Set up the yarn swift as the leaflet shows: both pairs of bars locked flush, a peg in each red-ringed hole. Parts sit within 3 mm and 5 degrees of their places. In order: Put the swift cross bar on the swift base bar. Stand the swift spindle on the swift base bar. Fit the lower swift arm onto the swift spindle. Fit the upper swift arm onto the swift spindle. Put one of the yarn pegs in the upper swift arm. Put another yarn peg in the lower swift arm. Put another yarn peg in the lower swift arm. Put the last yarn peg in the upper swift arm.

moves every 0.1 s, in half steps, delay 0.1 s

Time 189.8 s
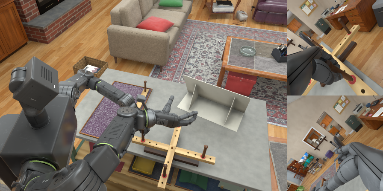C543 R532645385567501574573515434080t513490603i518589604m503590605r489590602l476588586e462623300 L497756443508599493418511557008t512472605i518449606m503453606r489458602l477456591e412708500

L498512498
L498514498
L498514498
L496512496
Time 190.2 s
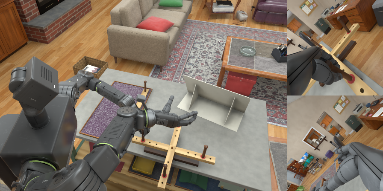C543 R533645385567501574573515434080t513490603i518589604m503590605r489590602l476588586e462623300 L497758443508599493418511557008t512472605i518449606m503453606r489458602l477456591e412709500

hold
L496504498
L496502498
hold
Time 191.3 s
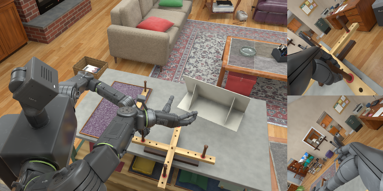C543 R533645385567501574573515434080t513490603i518589604m503590605r489590602l476588586e462623300 L497759443508599493418511557013t512474605i518447606m503451606r489456602l477454591e412709499

Lt500507499i500493499m500490499r500490500l499489500
Lt501509499i500491499m500488499r500487500l499487501
Ll500489501
Li500497500r500491500l501491500
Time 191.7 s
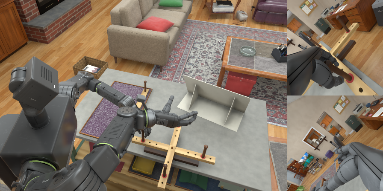C543 R533645385567501574573515434080t513490603i518589604m503590605r489590602l476588586e462623300 L497759443508599493418511557029t512481604i518439605m503441605r489445602l476442592e412709499

Lt500501500
hold
hold
hold
L496478498
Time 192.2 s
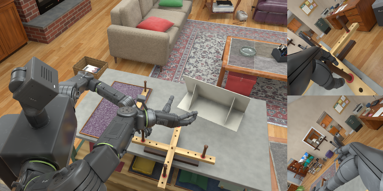C543 R533645385567501574573515434080t513490603i518589604m503590605r489590602l476588586e462623300 L497759443508599493418511557033t513484604i518438605m503438605r489438602l477436592e412709499

L496454498
L498420500
L501400506500496498500
L509402525501488494500
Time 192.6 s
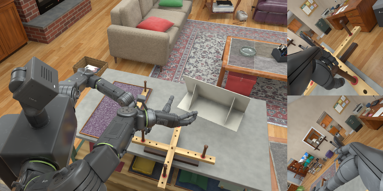C543 R533645385567501574573515434080t513490603i518589604m503590605r489590602l476588586e462623300 L497748444509599493418511556033t513484604i518438605m503438605r489438602l477435592e413702502

L517422546501478490500e494426521
L524452569501468488500e480448514
L531474586501462488500e471486505
L531488598501456490500
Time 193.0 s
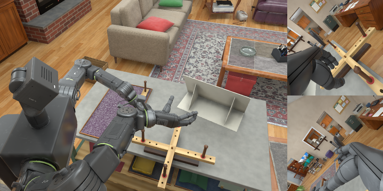C543 R533644385567501574573515434080t513490603i518589604m503590605r489590602l476588586e462623300 L501737454516599496411516542033t513484604i518438605m503438605r489438602l477435592e410693505

L530496608501454490500
L527500614501452492500
L525502618501452494500
L521504619500452498500
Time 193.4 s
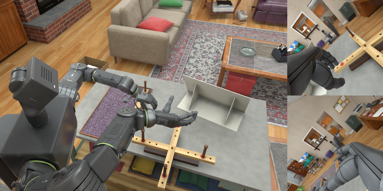C543 R532645385567501574573515434080t513490603i518589604m503590605r489590602l476588586e462623300 L507736474521598500404520517033t513484604i518438605m503438605r489438602l477435592e405700503

L517508621500454498500
L514510624500454500500
L510512626500452498500e506506499
L506516629500452500500
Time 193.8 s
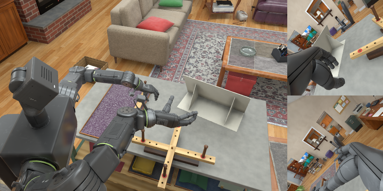C543 R533645385567501574573515434080t513490603i518589604m503590605r489590602l476588586e462623300 L510737496520598505403521490033t513484604i518438605m503438605r489438602l477435592e404703502

L499520631500452500500
L495522632500452500500
L491524632498452500500
L485526631498452500500
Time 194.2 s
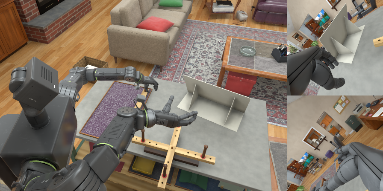C543 R533645385567501574573515434080t513490603i518589604m503590605r489590602l476588586e462623300 L511740519518598509409520463033t513484604i518438605m503438605r489438602l477435592e405704502

L481528631498454502500
L477530630500454502500
L473532630500456504500e542496501
L468534627498456504500
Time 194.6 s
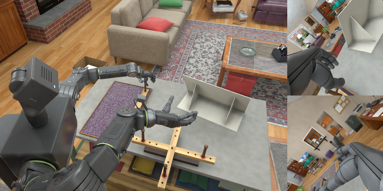C543 R532645385567501574573515434080t513490603i518589604m503590605r489590602l476588586e462623300 L508745542515598511422518440033t513484604i518438605m503438605r489438602l477435592e409704502

L464536625498456504500
L461546614496460504500
L463554598498464504500
L473554563498476504500
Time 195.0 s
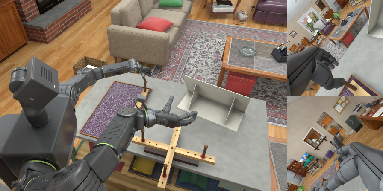C543 R532645385567501574573515434080t513490603i518589604m503590605r489590602l476588586e462623300 L502752563510599511439515422033t513484604i518438605m503438605r489438602l477435592e418705501

L483548530
L491532507
hold
L495504493502498500500
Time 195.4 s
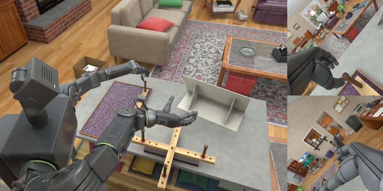C543 R533645385567501574573515434080t513490603i518589604m503590605r489590602l476588586e462623300 L501758568508599510443513419033t513484604i518438605m503438605r489438602l477435592e422708499

hold
hold
hold
hold
hold
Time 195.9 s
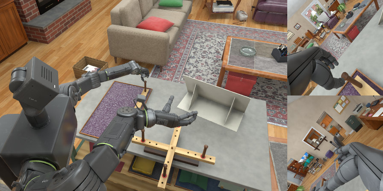C543 R533645385567501574573515434080t513490603i518589604m503590605r489590602l476588586e462623300 L501759567508599511443514419033t513484604i518438605m503438605r489438602l477435592e422708499

hold
L493498493
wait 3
L493522493
L493548493t500497500i500503500m500502500r500502500l500502500
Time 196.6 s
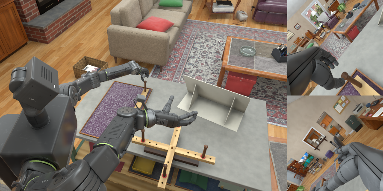C543 R533645385567501574573515434080t513490603i518589604m503590605r489590602l476588586e462623300 L501759567508599511443514419033t513484604i518438605m503438605r489438602l477435592e422709499

L493570493t500495500i500505500m500505500r500505500l500504500
L495574493502500500500t500495500i500505500l500504500
L495564493i500502500m501500500l500504500
L495546493t500497500i500502500m501500500
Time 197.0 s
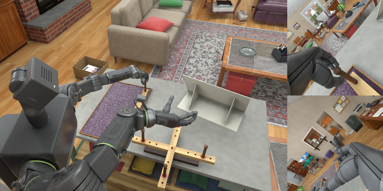C543 R533645385567501574573515434080t513490603i518589604m503590605r489590602l476588586e462623300 L500770567508599511443514419024t513479604i518443605m503442605r489442602l477439592e426713495

L495522493t500501500
L495508493t500498500i500503500m500502500
Lt500501500i499500500
Lt500498500i500503500m500502500r500502500l500503500
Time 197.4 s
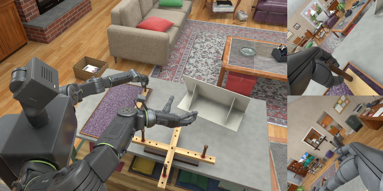C543 R533645385567501574573515434080t513490603i518589604m503590605r489590602l476588586e462623300 L500775567508599512443514419021t513477604i518445605m504443605r489443602l477441592e428714494

Lt500496500i500506500m500504500r500505500l500505500
Lm500504500l500505500
Lt500496500i500506500m500505500r500505500l500506500
Lt500498500i500505500m500505500r500505500l500506500
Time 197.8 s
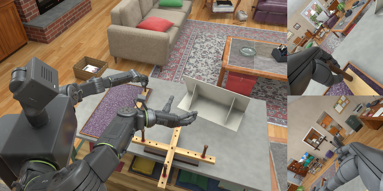C543 R533645385567501574573515434080t513490603i518589604m503590605r489590602l476588586e462623300 L500775567508599512443514419014t513475604i518450606m504447605r489447602l477446592e428714494

Lt500501500i500501499m500505500r500505500l500506500
Lm500505500r500505500l500506500
Lm500505500r500505500l500505500
Lm500505500r500505500
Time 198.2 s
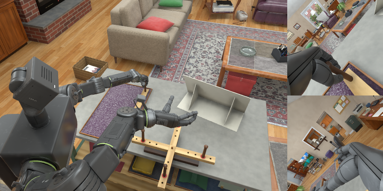C543 R533645385567501574573515434080t513490603i518589604m503590605r489590602l476588586e462623300 L500775567508599512443514419011t513476605i518451605m504453605r489454602l476454592e428714494

Lt500497500m499500500r500503500l501501500
Lt500494499i500502500
hold
Li500504499m500501499r500501500l500501500
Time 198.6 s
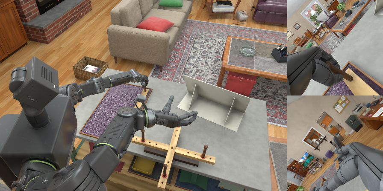C543 R533645385567501574573515434080t513490603i518589604m503590605r489590602l476588586e462623300 L500775567508599512443514419009t513474605i518450606m503454605r489457602l477456592e428714494

Lr500502500
hold
Lt501496499i499504499
L495494493
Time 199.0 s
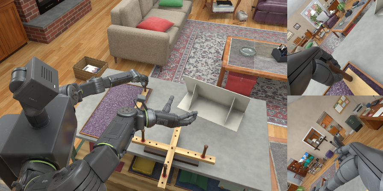C543 R533645385567501574573515434080t513490603i518589604m503590605r489590602l476588586e462623300 L500775567508599512443514419008t512474604i518451605m503455605r489459602l477457592e428714494

L495480493
L495460491
L500438484504504496500
L509424471509508493500
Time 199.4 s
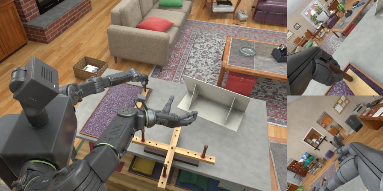C543 R533645385567501574573515434080t513490603i518589604m503590605r489590602l476588586e462623300 L500772567508599512443514419008t512474604i518450606m503455605r489459602l477457592e427714495

L522432446517516488500
L537450424522522484500
L549470401524528481500
L557480390522532480500
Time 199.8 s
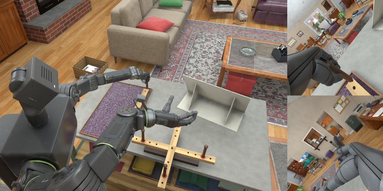C543 R532644385567501574573515434080t513490603i518589604m503590605r489590602l476588586e462623300 L506760559516596521437526427008t512474604i518450606m503455605r489459602l477457592e416713497

L562484382518536484500e494526485
L562484378513538487500
L562482378511538493500
L560484378507538495500
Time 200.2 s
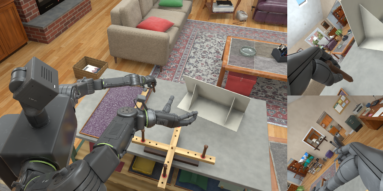C543 R533645385567501574573515434080t513490603i518589604m503590605r489590602l476588586e462623300 L516757542528592527428539442008t512474604i518450606m503455605r489459602l477457592e413717495

L560482378504538498500
L560482376502538498500
L560480376502538500500
L558482376502538502500
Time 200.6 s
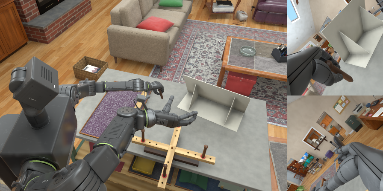C543 R533645385567501574573515434080t513490603i518589604m503590605r489590602l476588586e462623300 L527755522535591524418542460008t512474604i518450606m503455605r489459602l477457592e417719494

L556482376500538504500
L554482375499538508500
L554480375497538512500
L554478377494538517500
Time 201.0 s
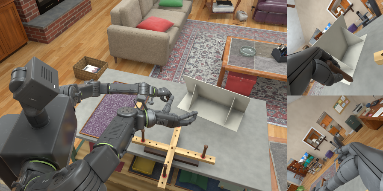C543 R533645385567501574573515434080t513490603i518589604m503590605r489590602l476588586e462623300 L538751498536592515410539482008t512474604i518450606m503455605r489459602l477457592e427718492

L549480383491536523500
L547482391491534527500
L539494404488530531500
L533504419491526529500m500500501
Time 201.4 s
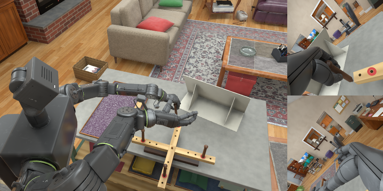C543 R533645385567501574573515434080t513490603i518589604m503590605r489590602l476588586e462623300 L547749479525597505403525499008t512474604i518450606m503455605r489459602l477457592e441716488

L520518444492518521500
L510528467497510512500
L502524486497504506500
hold
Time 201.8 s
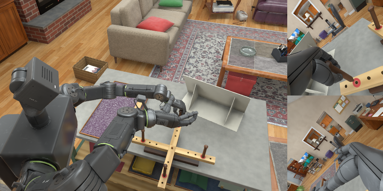C543 R533645385567501574573515434080t513490603i518589604m503590605r489590602l476588586e462623300 L551752470513599499401513508008t512474604i518450606m503455606r489459602l477457592e447716484

hold
hold
hold
hold
hold
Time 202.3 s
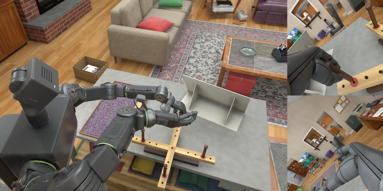C543 R533645385567501574573515434080t513490603i518589604m503590605r489590602l476588586e462623300 L551753470512599498401513509008t512474604i518450606m503455606r489459602l477457592e448716483

hold
L498500500
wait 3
L494504497502500498500
L492510497504500496500
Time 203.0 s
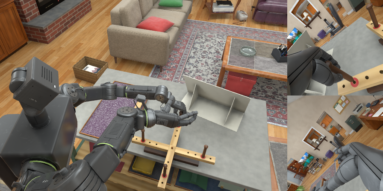C543 R533645385567501574573515434080t513490603i518589604m503590605r489590602l476588586e462623300 L551753470512599498401513509008t512474604i518450606m503455606r489459602l477457592e448716483

L492512499
L494512497
L496510498
L496508498
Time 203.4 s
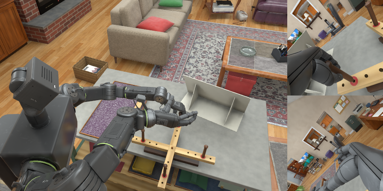C543 R532645385567501574573515434080t513490603i518589604m503590605r489590602l476588586e462623300 L551755470514599500401514509008t512474604i518450606m503455606r489459602l477457592e447717483

L496510498m500501499
L496510498
L496512498
L496512498
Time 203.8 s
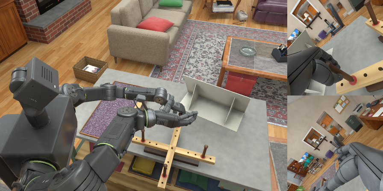C543 R533645385567501574573515434080t513490603i518589604m503590605r489590602l476588586e462623300 L551757470514599500401514509008t512474604i518450606m503455605r489459602l477457592e447717483

L496512498
L496510496
L496508496
hold
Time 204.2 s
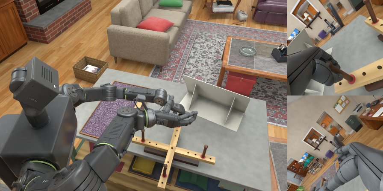C543 R533645385567501574573515434080t513490603i518589604m503590605r489590602l476588586e462623300 L551759470514599500401514509008t512474604i518451606m503455605r489459602l477457592e447718483

hold
L496500498
hold
Lt501497499i500503499
Lt500499500i500501500
Lt500501500i500499500m500499500r500499500l500499500
Lt500501500i500499500m500498500r500498500l500498500
Lt500502500i500498500m500497500r500497500l500497500
Lt500503500i500497500m500497500r500497500l500497500
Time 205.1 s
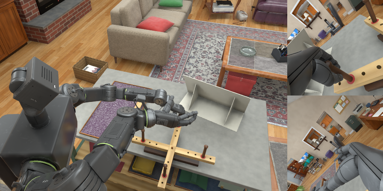C543 R533645385567501574573515434080t513490603i518589604m503590605r489590602l476588586e462623300 L551759470514599500401514509011t512475605i518449606m503454605r489458602l477456592e447718483

Lt500505500i500494500m500493500r500493500l500493500
Lt500509500i500490500m500486500r500483500l500484500
Lt500507500r500486500l500484500
Lt500503500r500491500l500490500
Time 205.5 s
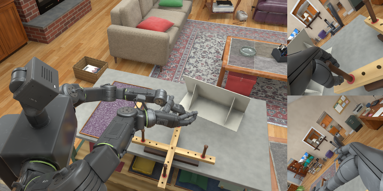C543 R533645385567501574573515434080t513490603i518589604m503590605r489590602l476588586e462623300 L551759470514599500401514509028t512482605i518441606m503443605r489445602l477443592e447718483

Lr500494500l500495499
hold
Lr500498500
hold
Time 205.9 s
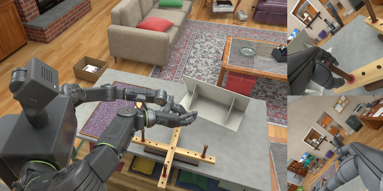C543 R533645385567501574573515434080t513490603i518589604m503590605r489590602l476588586e462623300 L551759470514599500401514509033t512484605i518438606m503438605r489438602l477436592e447718483

Lm501500500
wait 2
L496474498
L496446498
L492412497500500498500
L485396494501500494500t500502500i500498499m500498500r500498500l500498500
